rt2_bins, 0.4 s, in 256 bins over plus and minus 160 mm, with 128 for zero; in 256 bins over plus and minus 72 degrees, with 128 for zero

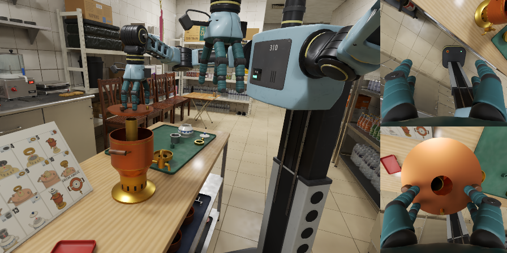R 535 -126 353, 0 0 -100, -41 -91 0, 81, tips 19 -52 132, 19 46 133, -19 57 131, -19 -56 131. L 358 195 466, 0 0 -100, 0 -100 0, 112, tips 19 66 131, 19 -66 131, -19 -66 131, -19 66 131. Base. Camera 532 629 510, -24 -92 -31, -97 24 5

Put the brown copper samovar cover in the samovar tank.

0 130 129 127 128 128 128 0 128 128 128 128 128 128 128 128 128 128 128 128 130 129 127 128 128 128 0 128 128 128 128 128 128 128 128 128 128 128 128 128 128 128
